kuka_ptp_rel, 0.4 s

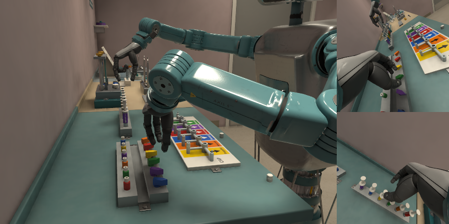R joints 108 45 -86 87 81 -63 45, 632 -195 193, -2 24 -97, 100 10 0, 21, tips 15 22 124, 15 72 125, 6 44 74. L joints 67 51 -45 90 100 -76 -35, 532 229 95, -7 -14 -99, -40 91 -10, 28, tips 15 -25 125, 24 -68 125, 6 -68 126. Torso joints 250. Base. Camera 573 833 335, -10 -96 -26, -99 10 0

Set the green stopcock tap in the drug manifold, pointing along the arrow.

R: PTP_REL {A1 -0.10, A2 0.04, A3 -0.03, A4 0.05, A5 -0.05, A6 0.09, A7 0.03}
R: GRIP(21.4)
L: PTP_REL {A1 7.64, A2 -2.03, A3 -10.64, A4 -2.15, A5 -0.17, A6 2.05, A7 -3.96}
L: GRIP(27.9)
